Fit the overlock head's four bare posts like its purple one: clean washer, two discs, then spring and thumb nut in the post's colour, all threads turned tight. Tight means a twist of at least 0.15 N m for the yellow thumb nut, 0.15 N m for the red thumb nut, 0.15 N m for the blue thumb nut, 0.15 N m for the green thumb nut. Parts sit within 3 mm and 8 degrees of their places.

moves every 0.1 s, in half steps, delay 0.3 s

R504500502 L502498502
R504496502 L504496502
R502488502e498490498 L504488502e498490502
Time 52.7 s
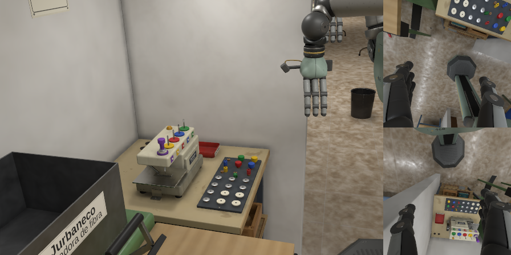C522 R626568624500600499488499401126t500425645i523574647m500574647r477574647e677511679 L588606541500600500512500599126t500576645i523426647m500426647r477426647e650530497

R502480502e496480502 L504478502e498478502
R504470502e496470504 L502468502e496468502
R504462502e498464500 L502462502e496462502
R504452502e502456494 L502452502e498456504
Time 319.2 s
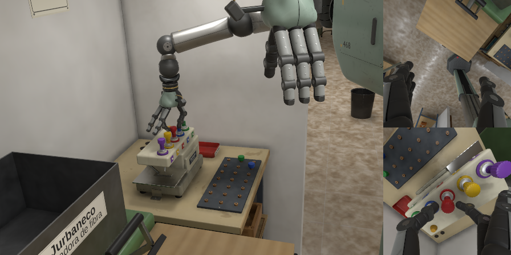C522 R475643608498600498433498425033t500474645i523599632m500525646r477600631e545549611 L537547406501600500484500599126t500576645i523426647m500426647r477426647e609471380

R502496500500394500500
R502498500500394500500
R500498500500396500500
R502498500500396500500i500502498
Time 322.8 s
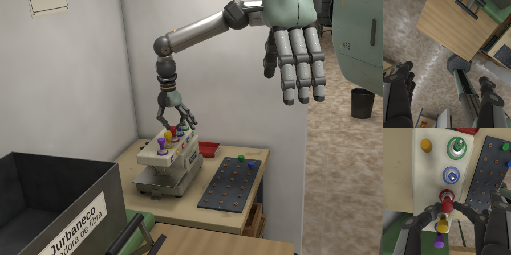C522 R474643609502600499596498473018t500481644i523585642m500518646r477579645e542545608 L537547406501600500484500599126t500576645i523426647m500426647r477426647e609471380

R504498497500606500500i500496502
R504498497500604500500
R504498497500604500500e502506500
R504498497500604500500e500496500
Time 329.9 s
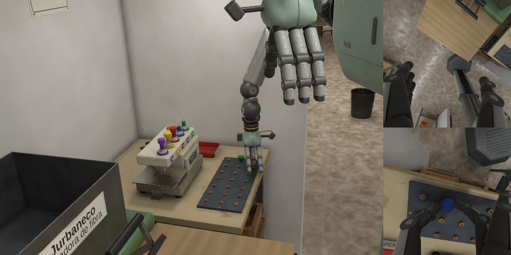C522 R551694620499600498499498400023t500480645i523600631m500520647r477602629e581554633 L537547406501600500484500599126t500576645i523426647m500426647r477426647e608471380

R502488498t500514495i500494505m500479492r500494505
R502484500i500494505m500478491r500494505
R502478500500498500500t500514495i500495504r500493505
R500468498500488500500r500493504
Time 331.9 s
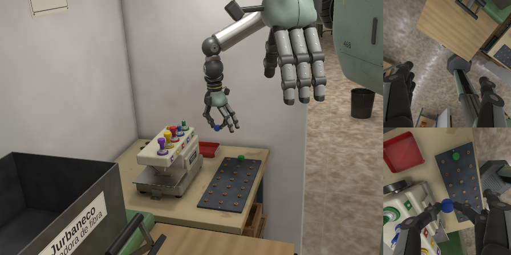C522 R514647621501600499587499452020t500481644i523578645m500518646r477578645e576542633 L537547406501600500484500599126t500576645i523426647m500426647r477426647e608471380

R422460499500454500500
R420472497502454500500e417490451
R420484499502458500500e415480441
R435490500500466502500e431482450
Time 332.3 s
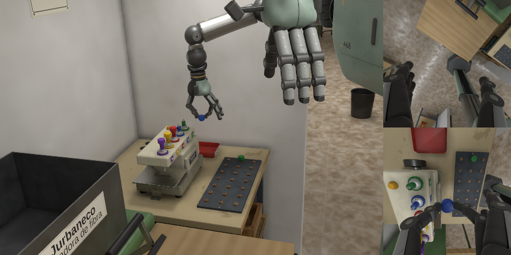C522 R498636622501600499599498484020t500481644i523577645m500518646r477577645e563542627 L537547406501600500484500599126t500576645i523426647m500426647r477426647e608471380

R457496500500476502500e452486461
R476496501502486502500e466494472
R488496500e478496480
R498500500e486502489
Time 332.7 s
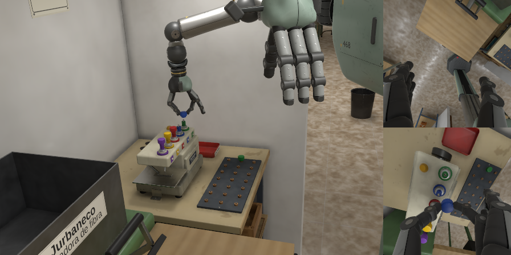C522 R482633622502600500599498513020t500481644i523577645m500518646r477577645e549539617 L536548406501600500484500599126t500576645i523426647m500426647r477426647e609471380

Re494498491
hold
hold
hold
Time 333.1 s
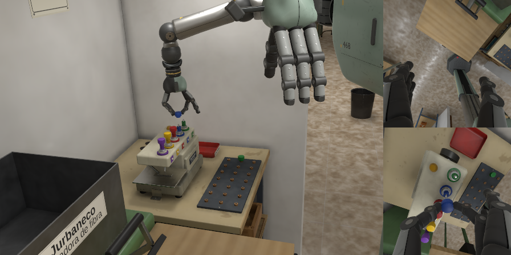C522 R479633622501600500599498517020t500481644i523577645m500518646r477577645e547538615 L537547406501600500484500599126t500576645i523426647m500426647r477426647e609471380

hold
hold
hold
hold
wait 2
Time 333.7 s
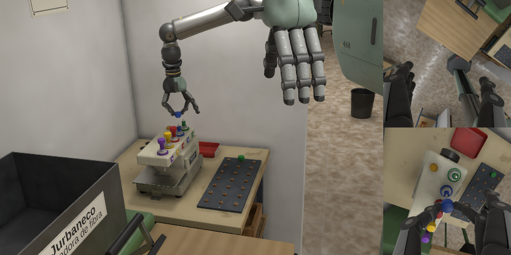C522 R479633622501600500599499517020t500481644i523577645m500518646r477577645e547538615 L537547406501600500484500599126t500576645i523426647m500426647r477426647e609471380

R504508499
R502520500
R502526498
R502524498
R502518500
R502512500
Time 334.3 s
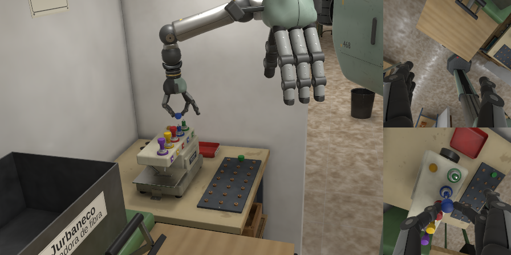C522 R479636622501600500599498517020t500481644i523577645m500518646r477577645e546540614 L537547406501600500484500599126t500576645i523426647m500426647r477426647e609471380

R504508497
R504506497
R504506497
R504506499
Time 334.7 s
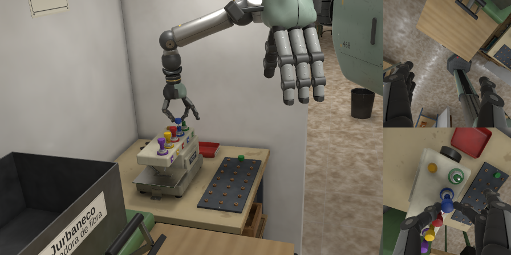C522 R479641622501600501599498517020t500481644i523577645m500518646r477577645e545541613 L537547406501600500484500599126t500576645i523426647m500426647r477426647e609471380

hold
hold
R504498499500528500500
R504498499500558500500
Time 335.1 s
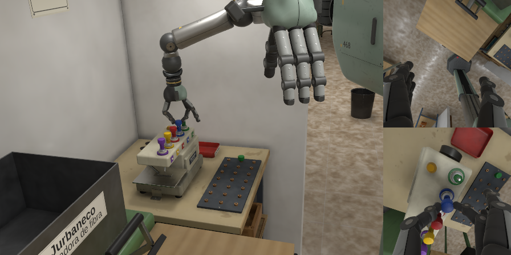C522 R479642622501600501599499517019t500481644i523577645m500518646r477577645e545542612 L537547406501600500484500599126t500576645i523426647m500426647r477426647e609471380

R504500499500580500500
R506500499500594500500
R506500499500600502500
R506500497500600500500
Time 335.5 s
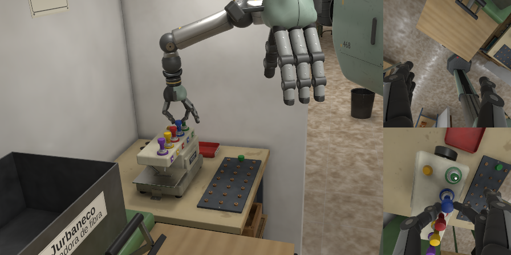C522 R479642622502600500599498488019t500481644i523577645m500518646r477577645e545544612 L537547406501600500484500599126t500576645i523426647m500426647r477426647e609471380

R506500497500602500500
R506500497500600500500
R506500497500602500500
R504500497500602500500
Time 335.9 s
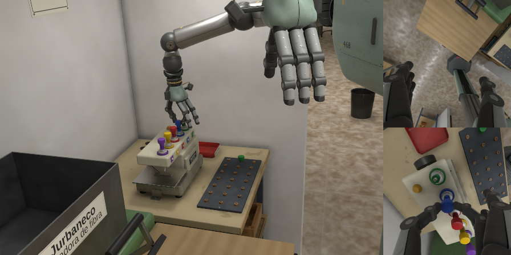C522 R479642622501600498565498424019t500481644i523577645m500518646r477577645e547546614 L537547406501600500484500599126t500576645i523426647m500426647r477426647e609471380

R504500497500602500500
R504500497500602500500
R504500497500602500500e502504502
R504500497500602500500
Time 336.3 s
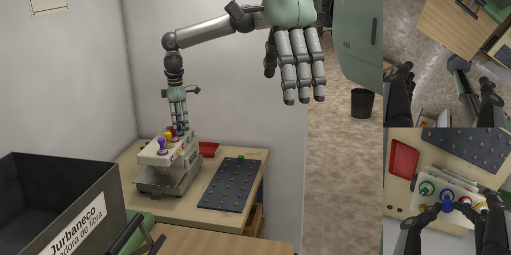C522 R479642622499600498494498400019t500481644i523577645m500518646r477577645e549549615 L537547406501600500484500599126t500576645i523426647m500426647r477426647e609471380

R504500497500600500500
R504500497500602500500
R504500497502600500500
R504500497502602500500
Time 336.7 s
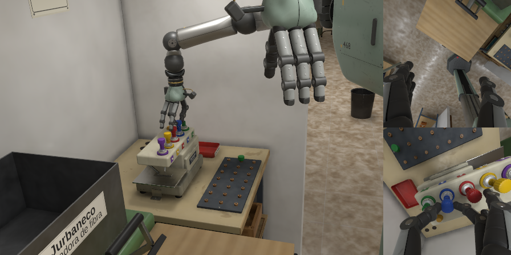C522 R479642622498600498426497432019t500481644i523577645m500518646r477577645e550550616 L537547406501600500484500599126t500576645i523426647m500426647r477426647e609471380

R504500497500600500500
R504500497500600500500
R504500497500602500500
R504500497500602500500
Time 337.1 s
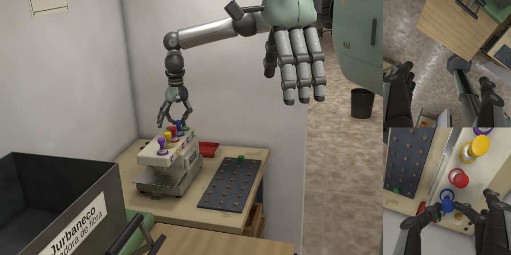C522 R479642622497600500400497502019t500481644i523577645m500518646r477577645e551553616 L537547406501600500484500599126t500576645i523426647m500426647r477426647e609471380

R504500497500602500500
R504500499500598500500t500511496m500482493e486504489
R504500499500576498500t500504499m500494498
R504500497500544500500t500499500m500500501
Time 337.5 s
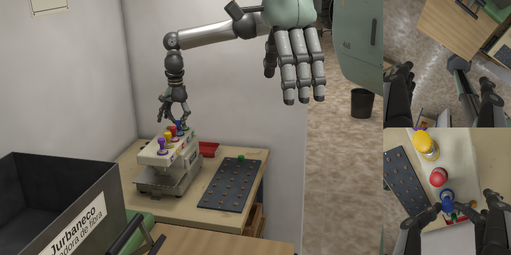C522 R478642622498600501429497571019t500481644i523577645m500519646r477577645e550555615 L537547406501600500484500599126t500576645i523426647m500426647r477426647e609471380

R506500497500490500500m500501500
R506500499500442500500t500499500
R506500499500412500500t500499500m500500499
R504498497500398500500t500496500m500501500
